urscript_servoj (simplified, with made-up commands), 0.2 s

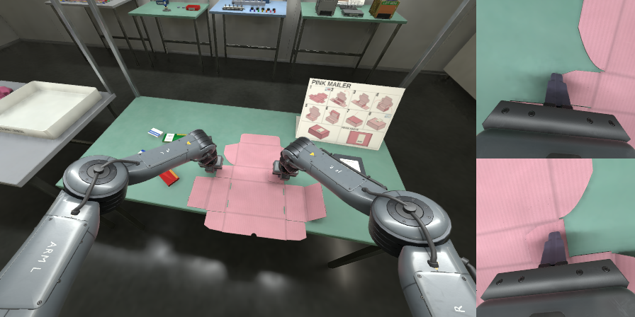R joints 85 8 -114 48 -53 -1 -46, 703 -119 23, 34 2 -94, 1 -100 -2, 0. L joints 87 15 -118 54 -50 1 -45, 702 186 16, 34 0 -94, 1 -100 0, 0. Torso joints 384. Base. Head 8 52. Camera 235 11 711, 61 8 -79, 14 -99 0
right: servoj([1.4908, 0.1452, -1.9835, 0.8385, -0.9294, -0.0100, -0.8030])
right: rq_move(255)
left: servoj([1.5223, 0.2705, -2.0667, 0.9339, -0.8663, 0.0138, -0.7915])
left: rq_move(255)
set_torso([0.384])
set_base([0.000, 0.000, 0.0000])
set_head([0.1379, 0.9086])

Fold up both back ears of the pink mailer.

right: servoj([1.4749, 0.1380, -1.9934, 0.8331, -0.9218, -0.0268, -0.8020])
left: servoj([1.5201, 0.2622, -2.0632, 0.9342, -0.8694, 0.0095, -0.7842])
set_base([0.000, 0.000, 0.0001])
